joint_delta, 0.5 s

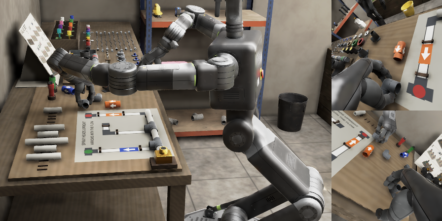R joints 110 42 -94 135 66 -73 73, 387 -67 953, 0 0 -100, 90 43 0, 56, tips 15 11 125, 24 82 125, 6 83 126, -10 40 66, -22 39 59. L joints 94 27 -85 49 123 -89 -87, 583 166 903, 1 0 -100, 33 95 0, 28, tips 14 -25 124, 24 -67 125, 6 -68 125, -9 -40 58, -21 -40 53. Torso joints 227. Base. Camera -189 1686 1571, 25 -89 -38, -96 -28 2

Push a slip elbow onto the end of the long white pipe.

R500499500499502500498501t500499500i500500500m500500500r500500500l500500500 L503498501496500496501485t502488497i499506499m500504498r499499499l500498498 B500500500
